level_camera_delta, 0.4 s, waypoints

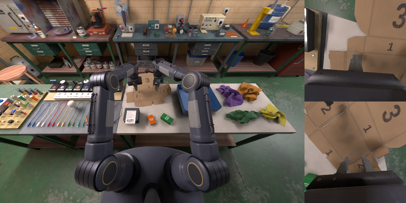R 41 619 590, -1 100 2, 26 -2 97, 42. L -139 655 605, 0 100 3, 98 0 19, 0. Base. Head 0 54. Camera 690, 0 81 59, 100 0 0

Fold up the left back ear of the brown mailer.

R490546498498451497521 L450515526506500501501 B500500500 E499500
